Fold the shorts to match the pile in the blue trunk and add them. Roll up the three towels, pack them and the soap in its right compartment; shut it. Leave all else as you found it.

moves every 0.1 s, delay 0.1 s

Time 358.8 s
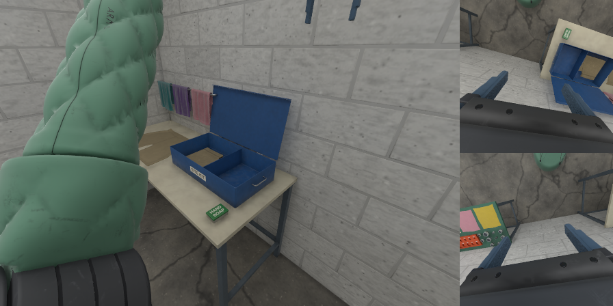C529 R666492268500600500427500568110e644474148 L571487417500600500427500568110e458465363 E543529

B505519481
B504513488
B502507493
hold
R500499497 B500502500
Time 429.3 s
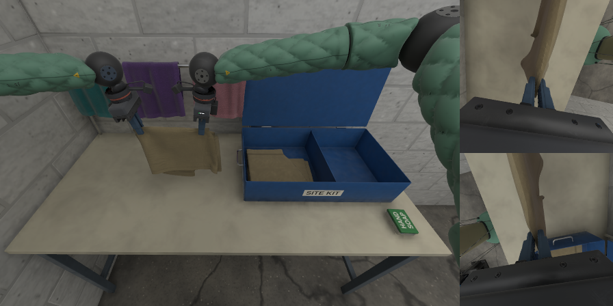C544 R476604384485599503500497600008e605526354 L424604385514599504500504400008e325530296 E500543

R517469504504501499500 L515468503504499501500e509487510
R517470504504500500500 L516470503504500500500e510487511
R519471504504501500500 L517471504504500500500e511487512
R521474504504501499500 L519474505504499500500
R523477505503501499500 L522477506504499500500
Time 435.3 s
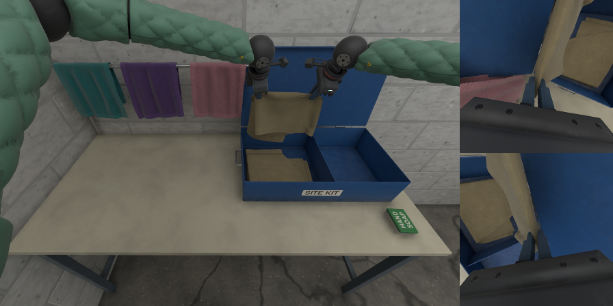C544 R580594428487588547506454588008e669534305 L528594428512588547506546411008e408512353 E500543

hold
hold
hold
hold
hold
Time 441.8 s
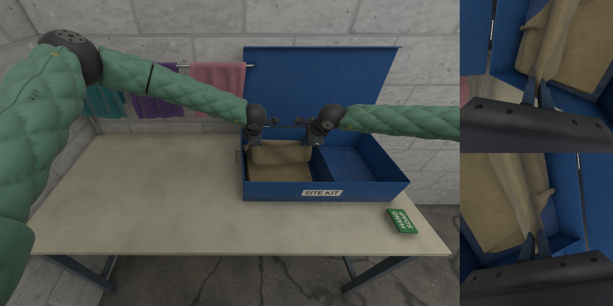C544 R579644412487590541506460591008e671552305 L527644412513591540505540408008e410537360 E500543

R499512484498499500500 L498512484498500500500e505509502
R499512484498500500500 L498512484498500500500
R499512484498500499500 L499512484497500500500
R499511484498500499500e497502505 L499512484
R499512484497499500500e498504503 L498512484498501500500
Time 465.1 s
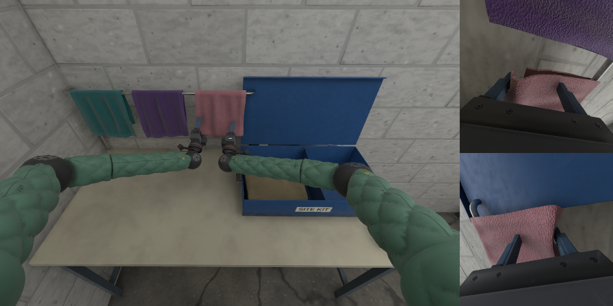C544 R505652458513473595504596527063e597621340 L463650461513473595496404473088e371606333 E500543

R501506500500500500490 L502506500500500500490
R501507500500500500490 L502506501500500500490
R502506501500500501490 L501506501500500500490
R502506501 L501506501500500500490
R501506501 L501506500500500500490
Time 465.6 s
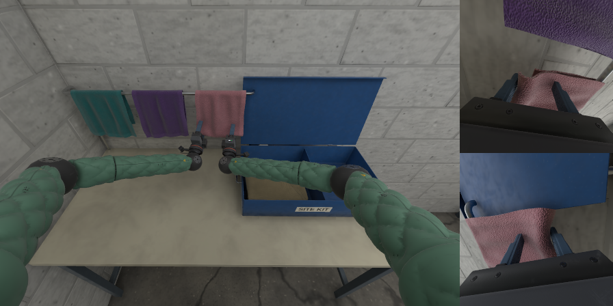C544 R505656459513473595504596527053e595623340 L463654462513473595496404473067e373608333 E500543

R501506500500500500490 L501506500500500500490e513504506
R501504500500500500490 L501505500500500500490
R501502499500500500490 L502501500500500500490
R501499499500500500490 L502499499500500501490
R501498499500500500490 L501498498500500501490
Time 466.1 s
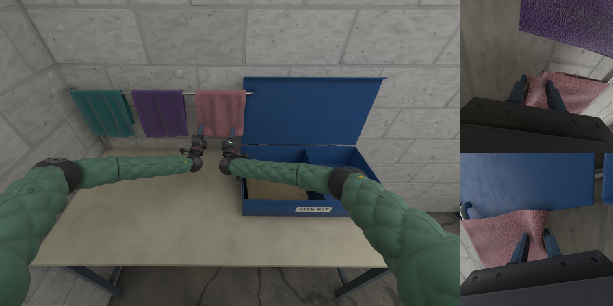C544 R505659459514473595504596527030e594624339 L463658462513473595496404473038e375609334 E500543

R501498499500500500490 L501498498500500500490
R501498498500500500490 L501498498500500500490
R501498498500500500493 L502498499500500500490
L501498499500500500491
L501498499500500500491
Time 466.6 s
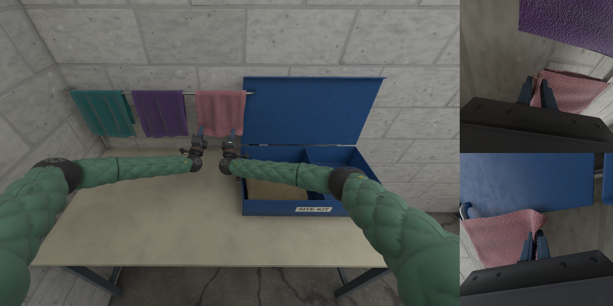C544 R505659459514473595504596527006e594624339 L463658462513473595497404473017e375609334 E500543

hold
L501498498500500500495
R501498499501500500490
hold
R501499499500500500500
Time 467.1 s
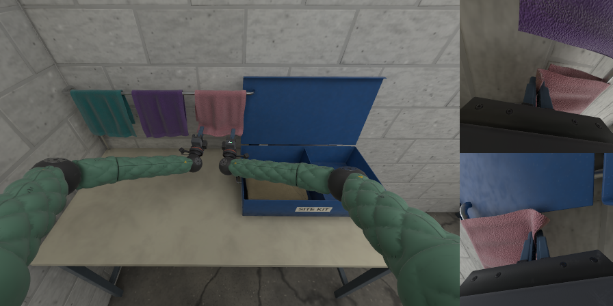C544 R505659459514473595504596527005e594624339 L463658462513473595496404473005e375609334 E500543

hold
hold
R501498498
hold
hold
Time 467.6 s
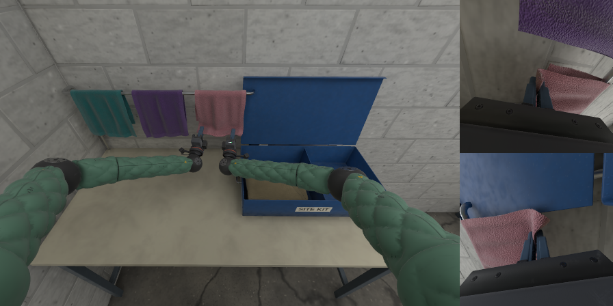C544 R505659459514473595504596527005e594624339 L463658462513473595496404473005e375609334 E500543

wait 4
R497494490499499500500e497498503 L498495490499499500500
R493490482497499500500e502497502 L494491480497499500500
R492487478496498501500e505498500 L491488475496498501500
R492487477496498501500e505499499 L491487474496498501500
R492487478497498500500 L492489475497498500500
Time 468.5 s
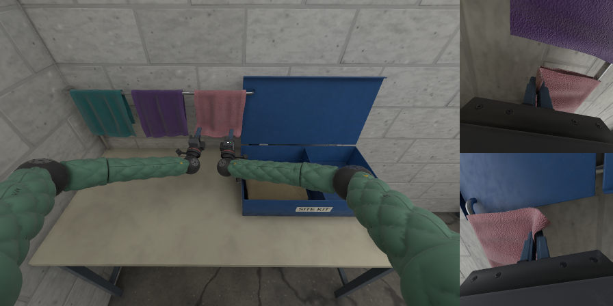C544 R502655452512477597503597523005e598623339 L460655455511477597498403477005e368607330 E500543

R491488479497498500500 L493490476497498500500
R492489480496498501500 L492490476496498501500e487494493
R492489478496498501500 L492490476495498501500e485491492
R491488478496498500500 L491489476496499501500e486492492
R490489477495498500500 L491489475496499500500e486494491
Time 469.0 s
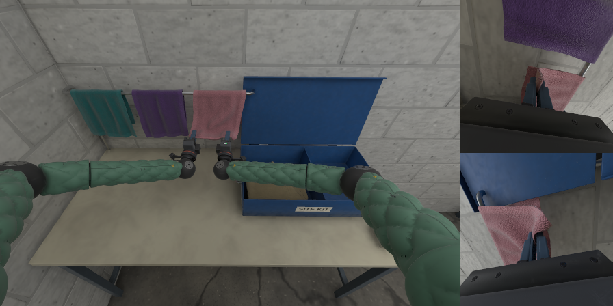C544 R497650442508483598502599517005e603622338 L456650443508484598499401484005e358603325 E500543

R490489477495498501500 L490490475495498500500e485493490
R490491476495499501500 L490491475494498500500e486493490
R489492476494499500500 L489491475494498501500e486492490
R488493475494499500500 L489492475494499501500e486492489
R488492476494498500500 L488493476494499500500e486491489
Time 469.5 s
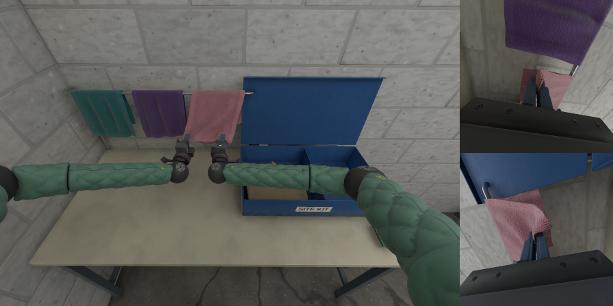C544 R492646431506493600501600507005e605621338 L450646431505493600500400493005e348598318 E500543

R488492475494498501500 L488493475494499500500
R489493475494499501500 L489493475494499500500
R488493474493499500500e494502502 L488492475493498501500
R487492475493499500500e493500503 L489492475493498501500
R488492476494499500500e493501502 L489493476494499500500
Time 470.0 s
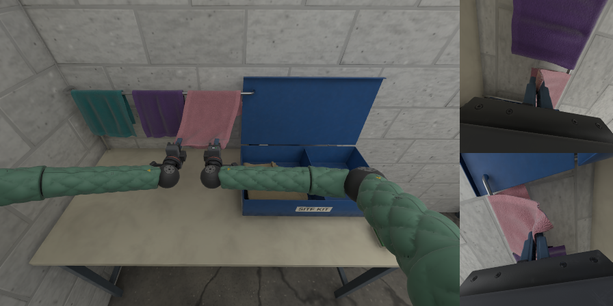C544 R485643418503504600501600496005e605622337 L443643418503505600500400505005e339593310 E500543

R489493475494499501500e493502501 L488493476494499500500
R489493475494499500500 L489493475494499500500
R490494475494498500500 L491493474493499501500
R492495474493499500500 L492495473493499501500e490489490
R495497473493499501500 L494496473493499500500
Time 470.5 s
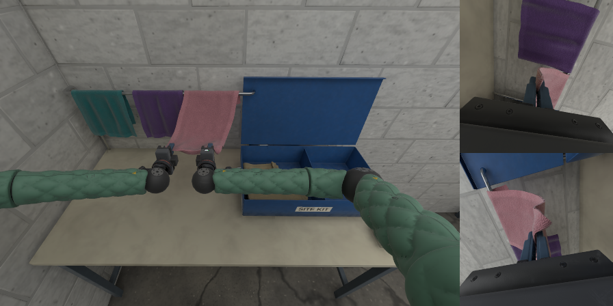C544 R479641406501515599501599485005e604623338 L437640406501516599500401516004e331588302 E500543

R496498473493500501500e495505499 L497499474493499500500
R498500472493500500500e496504499 L499499473493500500500
R499501473492500500500e496505498 L500500473493500500500
R500502472492500500500e498507497 L500501472492500500500
R501501472493500500500e497507496 L501502472492500500500
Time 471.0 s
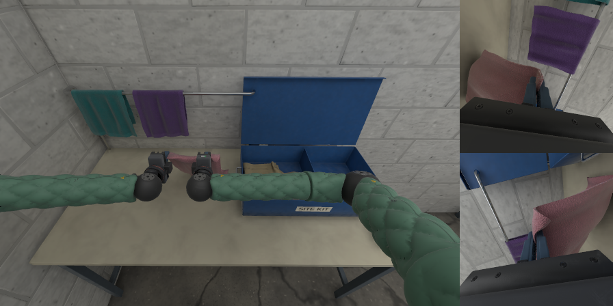C544 R477641393500528596500596472005e603626337 L435640392500527596500404527004e326583296 E500543

R501501472493500500500e497507496 L501502472492500500500
R501501474493500500500e497507496 L502502474493500500500
R501501483495500500500e497505498 L502500482
R501500493e498502500 L501500492498500500500
L501499499
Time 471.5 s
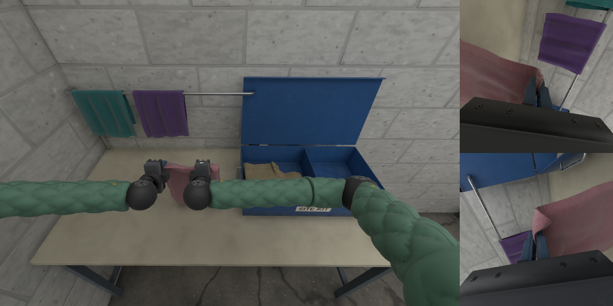C544 R477642382500537593500593463005e602629335 L436641381500537593500407537004e323581292 E500543

hold
hold
hold
hold
hold
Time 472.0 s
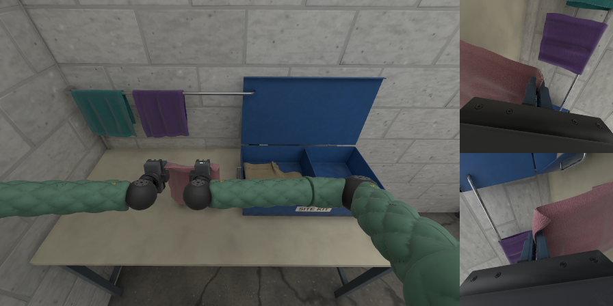C544 R477642382500538593500593462005e602629335 L436642381500538593500407538004e323581291 E500543

hold
hold
hold
hold
hold
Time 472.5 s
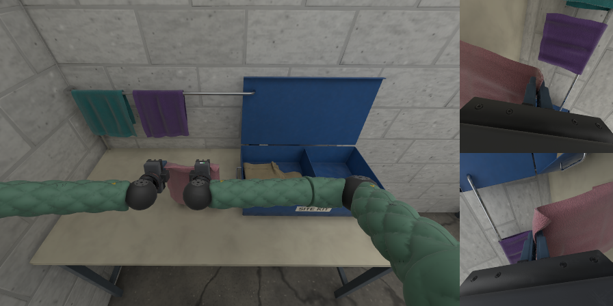C544 R477642382500538593500593462005e602629335 L436642381500538593500407538004e323581291 E500543

hold
hold
hold
hold
hold
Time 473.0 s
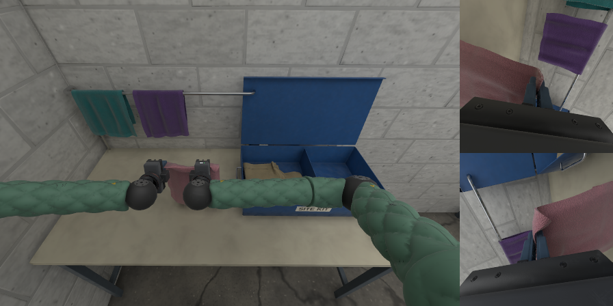C544 R477642382500538593500593462005e602629335 L436642381500538593500407538004e323581291 E500543

hold
R502489506 L502489507
R503480513499500500500 L502480515499500501500
R503475518 L503475518
R503476518 L503476518499500500500
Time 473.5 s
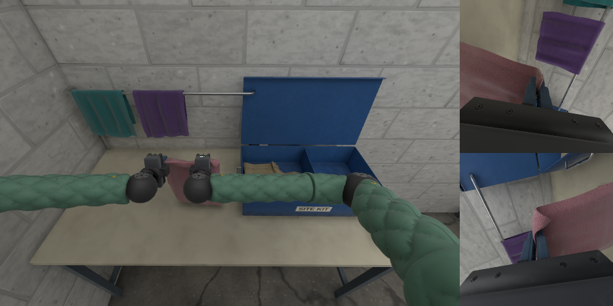C544 R477637386500538592500592462005e603627336 L436637386500538592500408538004e323580293 E500543

R503475518499500500500e499484510 L503475518
R503474518e499484510 L503474518499500500500
R503475517e499485509 L503475517
R503476517e499486509 L503475517499500500500
R503475517499500501500 L503475518
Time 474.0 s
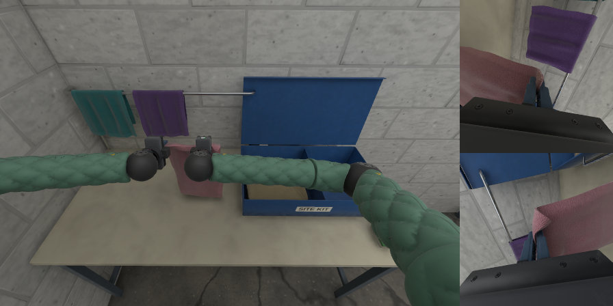C544 R478625395501539592500592461005e603620340 L437625395500539592500408539004e324574296 E500543

R503475517 L503475518499500500500e506489512
R503474518499500500500 L503475518e507487513
R503476518 L502475518499500500500
R503476518499500500500 L503476518499500500500
R503478517 L503478517499500500500
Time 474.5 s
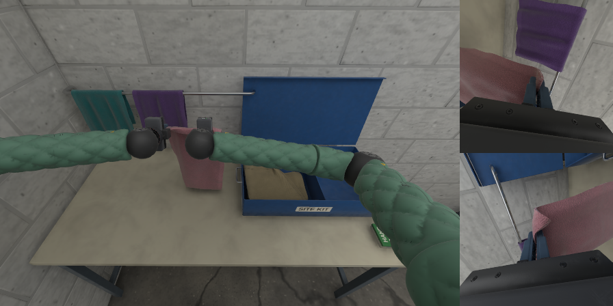C544 R479613405501540592500592460005e603612344 L437613405500540591500409540004e326568300 E500543

R503480518499500500500 L503480518499500500500
R503483518499500500500 L503482518498500500500
R504484519498500500500 L503484519
R504486518e497489506 L503487518498500500500e509492514
R503488519498500501500e497489506 L504488519
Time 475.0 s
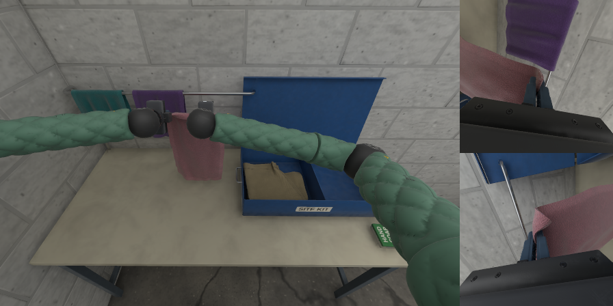C544 R480605415501543590500590457005e602606347 L438605415500543590500410543004e328564305 E500543

R503489520 L503488520498500500500
R502493522498500500500 L502493522
R502496524498500500500 L502496524498500500500
R502499526497500500500 L502499526497500500500
R502501525 L501501525
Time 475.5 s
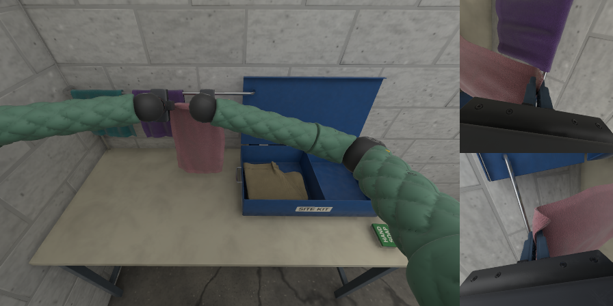C544 R481601427501545589500589455005e601602349 L439601428500545589500411545004e332561311 E500543

R501503515 L501503515
R501506504499500500500 L501506504e507502508
R501507498 L501506498
R501506496 L502506496499500500500
R501508495 L501509495
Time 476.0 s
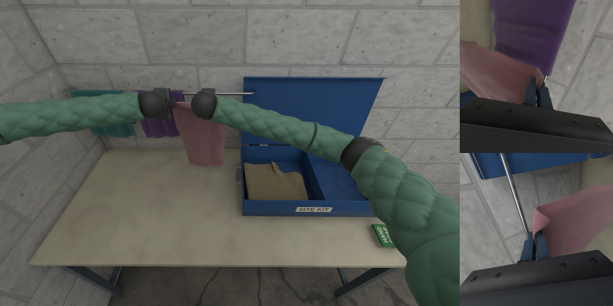C544 R481605433501547588500588453005e600602349 L439605433500547588500412547004e335561313 E500543

R501508494 L501509495
R501509491498500500500 L501509491498500500500
R501509487497500500500 L502509486497500501500
R502510483497500500500 L501509482497500501500
R502509480497500500500 L501509480497500500500
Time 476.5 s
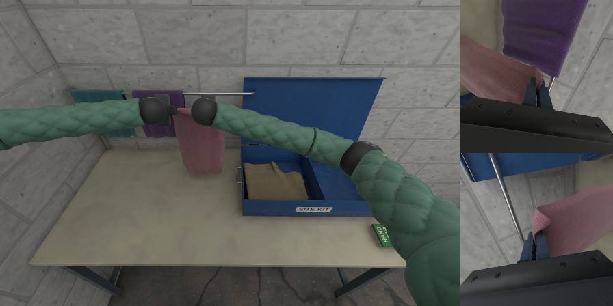C544 R481610429501549587500587451005e600605348 L439610429500549587500413549004e334563313 E500543

R501510478496500500500e500506498 L502510479496500500500
R501511478496500500500 L502511479496500500500
R501514479495500500500 L501513479495500500500e501502500
R501516479494500500500 L501516479494500500500e501502500
R501518479494500500500 L501517478494500500500e500504499
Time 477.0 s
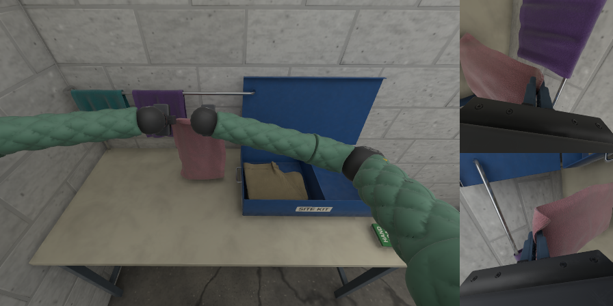C544 R481617419501555583500583445005e602608346 L439617419500555583500417555004e332565310 E500543

R501519478494500501500 L502519477494500500500e500506499
R501519478494500501500 L501519478494500500500e500506499
R501518478493500500500 L501519478493500500500e501505500
R501519477493500500500 L501520477493500500500e501505500
R501519477494500500500 L501519478493500500500
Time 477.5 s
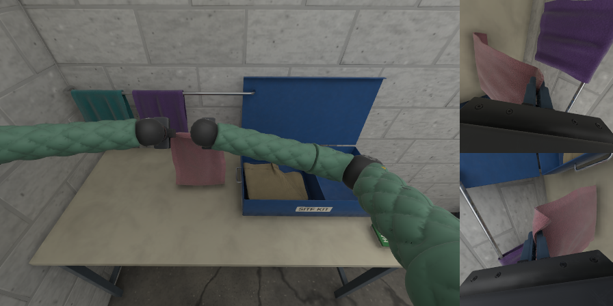C544 R481627408500564577500577436005e603614343 L439627408500564577500423564004e330566307 E500543

R501519478494500500500 L501519478494500500500
R501519478493500500500 L502519477494500500500
R501519478493500500500 L502518478494500500500
R501519477493500500500 L501519478493500500500
R501519477493500500500 L501519477493500500500
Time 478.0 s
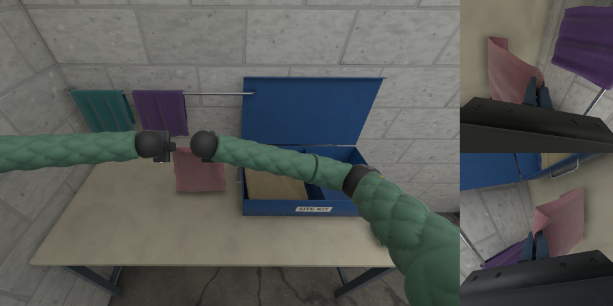C544 R481638397500572570500570428005e603621339 L439638397500571570500430571004e329569305 E500543

R501520477494500500500 L501519477493500501500
R501519478494500500500 L501519477494500501500
R501520477493500500500 L501520477493500500500e501503501
R501518478493500500500 L502519478493500500500
R501519477494500500500 L502518478493500500500
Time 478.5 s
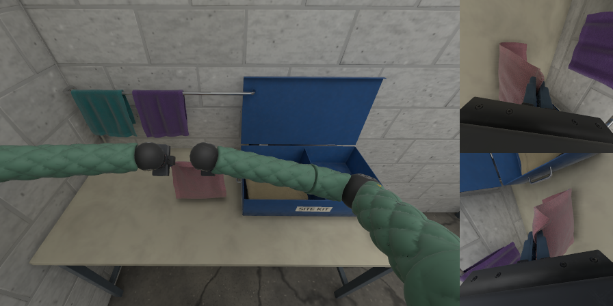C544 R481648386500579561500561421005e603627335 L439648386500579561500439579004e328571303 E500543

R501519477494500500500e499510493 L502519477494500500500
R501519477494500500500e499509493 L501518477494500500500
R501519477493500500500 L501519477493500500500
R501519477493500500500 L501519477493500500500
R501518478494500500500 L501518478494500500500
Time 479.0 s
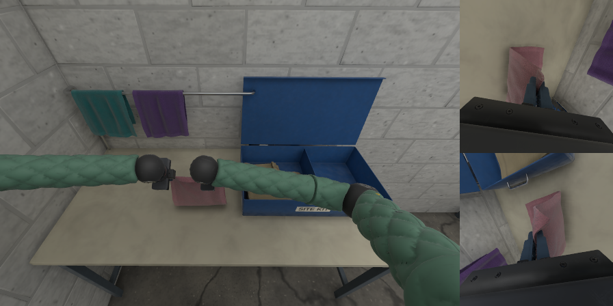C544 R481659375500585552500552415005e604633331 L439659375500585552500448585004e328574302 E500543

R501519478494500500500 L501519477494500500500
R501518478494500500500 L501519477493500500500
R501519477493500500500 L501519477493500500500
R501519477493500500500 L501518477494500500500
R501519478493500500500 L501518477494500500500e503505502
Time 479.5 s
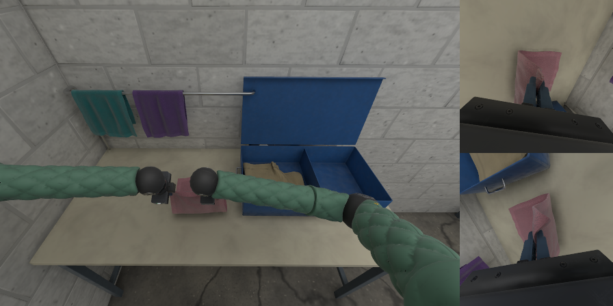C544 R481670364500590543500543410005e604640326 L439670364500590543500457590004e327578301 E500543

R501518477494500501500 L501518478493500500500
R501519477494500501500 L501519477493500500500
R501519478494500500500 L501518477494500500500
R501519477493500500500 L501519477494500500500
R501518477493500500500 L501519478493500500500
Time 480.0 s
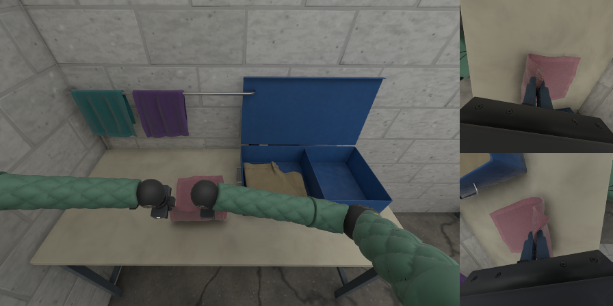C544 R481680353500594533500533406005e604646320 L439680353500594533500467594004e327581300 E500543

R501518477494500500500 L501519477493500500500
R501518478494500500500 L501518477493500501500
R501519477494500500500 L501518477494500501500e503506503
R501518478494500500500 L501518477494500500500e503506502
R501519477493500500500 L501518477493500500500e503507502
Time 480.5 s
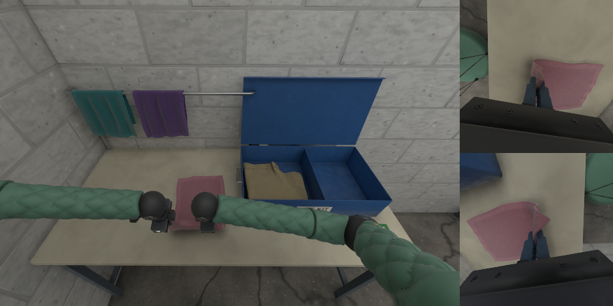C544 R481690342500597523500523403004e605652314 L439690342500597522500478597004e328586299 E500543

R501518478493500500500 L501518478493500500500e503508502
R501518478493500500500 L501518478493500500500e504507503
R501518479492500500500 L501518478492500500500
R501518479491500500500 L501518479491500500500
R501518480490500501500 L501518480490500500500
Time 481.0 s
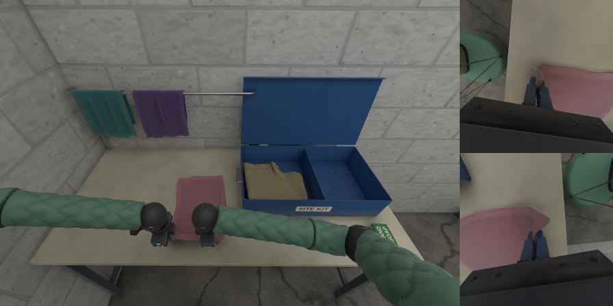C544 R481700331500599510500510401004e605657308 L439700331500599510500490599004e329589300 E500543

R501517481490500501500 L501517482491500500500
R501510488 L501510488494500500500
R500503495498500500500
hold
hold
